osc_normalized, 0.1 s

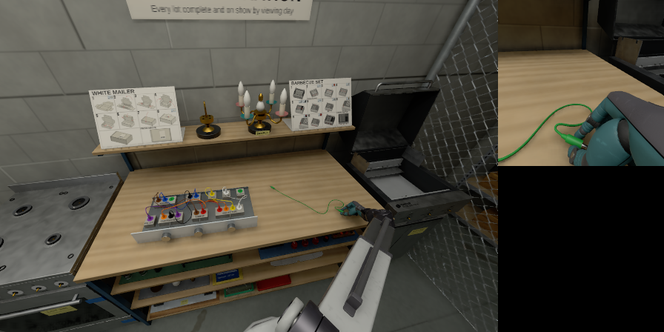R 528 -506 15, 38 43 -81, 77 -63 3, 0, tips 15 36 122, 17 60 122, 7 33 70, -8 29 65, -17 31 56. Base. Camera 36 150 826, 77 -18 -61, -23 -97 0

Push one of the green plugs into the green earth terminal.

[0.000, 0.000, 0.000, 0.000, 0.000, 0.000, 1.00, 0.002, -0.008, -0.002, -0.001, 0.009, 0.002, 0.000, 0.000, 0.000, 0.000, 0.000, 0.000, 0.000, 0.000, 0.000, 0.000, 0.000, 0.000]
